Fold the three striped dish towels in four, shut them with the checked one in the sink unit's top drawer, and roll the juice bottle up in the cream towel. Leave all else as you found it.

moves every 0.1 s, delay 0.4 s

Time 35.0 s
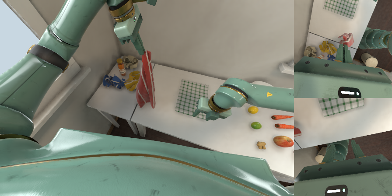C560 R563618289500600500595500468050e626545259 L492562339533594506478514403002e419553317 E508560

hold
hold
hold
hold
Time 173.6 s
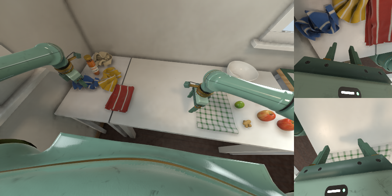C560 R560632315489599501515501599090e616561266 L402617343501600509578505438039e367547275 E508560

R454504507502500504500
R453505507502500505500
R454505507502500505500
R453505507502500504500
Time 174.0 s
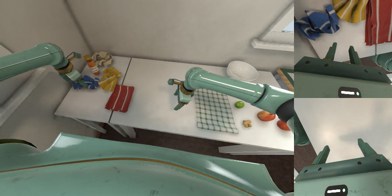C560 R537631318484599502515500599090e605565277 L402617343501600509578505438039e367547275 E508560

R454505508502500504500
R454505508502500504500
R454504507502500504500
R454504507502500504500
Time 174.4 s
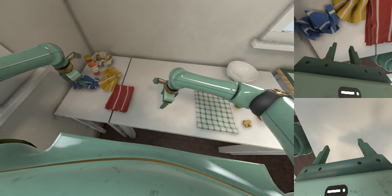C560 R517633322478597504515499599090e591570284 L402617343501600509578505438039e367547275 E508560

R454505507502500505500
R454505508502500505500
R455504508502501504500
R458505507502501504500
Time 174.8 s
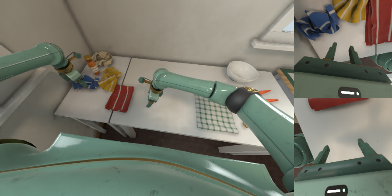C560 R497635325473596506515498599090e575574289 L402617343501600509578505438039e367547275 E508560

R462506506503500504500
R469507505502500503500
R477509504
R483510503
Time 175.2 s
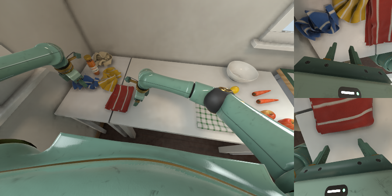C560 R476637329467594508515497599090e558576290 L402617343501600509578505438039e367547275 E508560

R488510503
R493506502
R498502500
hold
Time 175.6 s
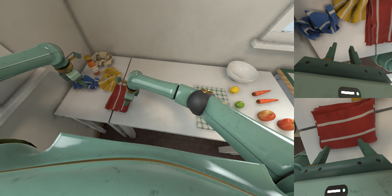C560 R464640331464593509516496599090e543577288 L402617343501600509578505438039e367547275 E508560

hold
R501504500
R501507500498500500500
R500508500
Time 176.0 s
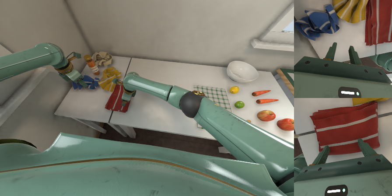C560 R459643331464593510516496599090e538577287 L402617343501600509578505438039e367547275 E508560

R500508500498499501500
R500508500498499501500
R501507500498500500500
R500505500499500500500
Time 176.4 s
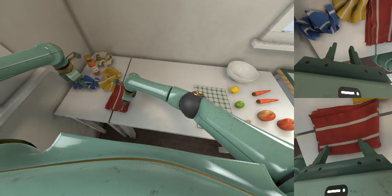C560 R459645332463593509516497599090e537577286 L402617343501600509578505438039e367547275 E508560

hold
hold
hold
R511501496500500496500
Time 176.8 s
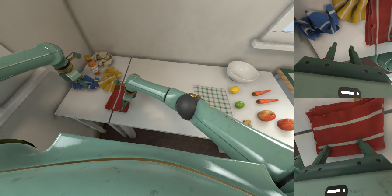C560 R459649332463593505515500599090e534578285 L402617343501600509578505438039e367547275 E508560

R521501493499500493500e519500507
R526501493499500492500
R527501493498500492500
R526501492498500491500
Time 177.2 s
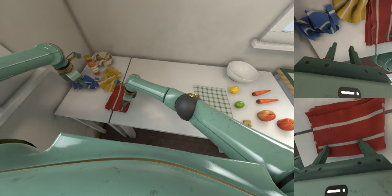C560 R459649332463593505515500599090e533578285 L402617343501600509578505438039e367547275 E508560

R526501492499500491500
R528501492499500491500
R529501492498500492500
R530501492499500494500
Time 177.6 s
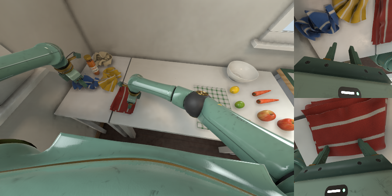C560 R470649328474596503515501599090e542578287 L402617342501600509578505438039e367547275 E508560

R532500491
R534500491499500498500
R535501491499500498500
R535501491499500498500
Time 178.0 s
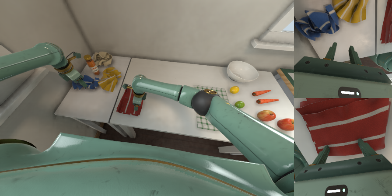C560 R480649325484599502515500599090e549578289 L402617343501600509578505438039e367547275 E508560

R535500491499500498500
R535500491499499498500
R536500491500499498500
R535500491500500498500
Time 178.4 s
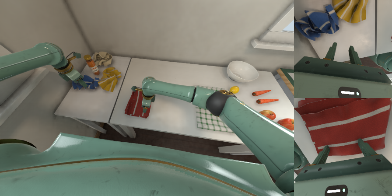C560 R495650321488599502515500599090e563578288 L402617343501600509578505438039e367547275 E508560

R534501491499500498500
R534501491499500498500e527493492
R534500490499500498500
R535500491499500498500
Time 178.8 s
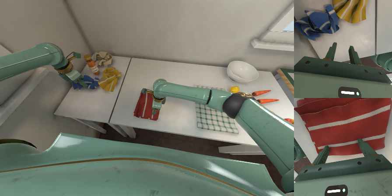C560 R508649318490599501515500599090e577578286 L402617342501600509578505438039e367547275 E508560

R535500491499500498500
R534500491500500498500
R534500491500500498500
R534500491499500498500
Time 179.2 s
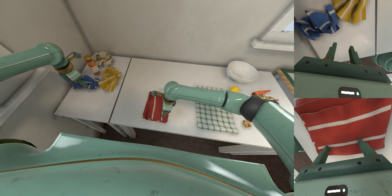C560 R525650314493600501515501599090e589575282 L402617343501600509578505438039e367547275 E508560

R535500491499500498500
R535500491500500498500
R535500490500500498500
R534500491499500498500
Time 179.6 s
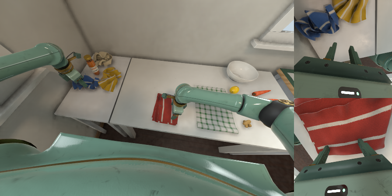C560 R540650310496600500515500599090e600573276 L402617343501600509578505438039e367547275 E508560

R531500492499500498500
R520500494
R507500497
hold
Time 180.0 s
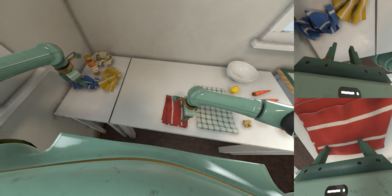C560 R553650307498600500515500599090e610570268 L402617343501600509578505438039e367547275 E508560

R500500500
R500499500500500500497 L501500500500501500500
R500494500500500501497 L506503502500507500500
R500488500500499502496 L512506504499514501500
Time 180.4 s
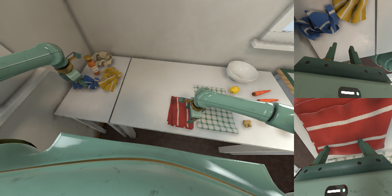C560 R561650304500600500515500599090e615568263 L402617343501600509578505438039e367547275 E508560

R501485500501498503500 L515507505499517501500
R500485500501499503496 L516506505500517501497e507504512
R500485500501499503500 L515506505500517501497
R500486500500498503496 L515506505500516501500
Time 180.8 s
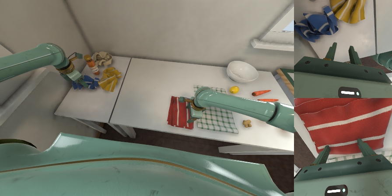C560 R561648304499600500514501599083e615567263 L404618343502600509574505433039e368547276 E508560

R500486500500498503500 L515507505499516501500
R500485500500499503496 L515507506499517501500
R500485500500499503500 L515507506500517501500
R500485499501499503497 L515506505500517501497
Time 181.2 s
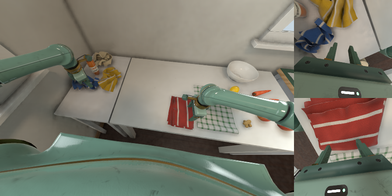C560 R562642304495600501512500599075e618564261 L410621345502600508554505416036e371549281 E508560

R500485499501499503500 L515506505500517501497
R500485500500498503496 L515507505500516501500
R500485500500498503500 L515507505500516501500
R499486500500499503496 L514507505499517501500
